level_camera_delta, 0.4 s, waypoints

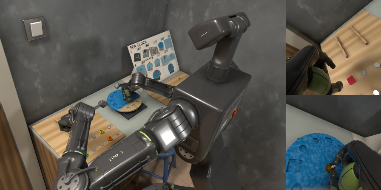R -22 826 1025, -1 100 0, -40 0 92, 5, tips 14 33 106, 18 61 107, 7 45 63, -10 43 56, -22 41 51. L -222 747 673, 0 100 1, 74 0 -68, 21, tips 15 -22 125, 15 -71 126, 7 -44 74, -10 -40 66, -22 -39 59. Base. Camera 864, 6 61 79, 100 -9 0

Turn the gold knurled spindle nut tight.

R496503499500421499506t500496500i500503500m500500500r500500500l500500500 L499501500500500500499t500500500i501500500r500500500l500500500 B500500500
